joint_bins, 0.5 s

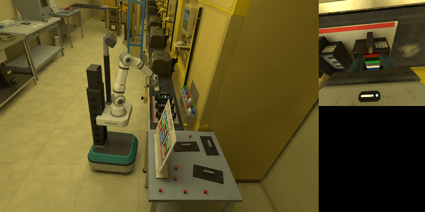R joints -33 6 128 -20 29 44, 452 214 34, 36 4 -93, -10 99 0, 57. Torso joints 304. Base. Camera 417 -1481 1048, 2 83 -56, 99 4 10

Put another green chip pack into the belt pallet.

134 129 82 149 169 98 141 128 128 128 128
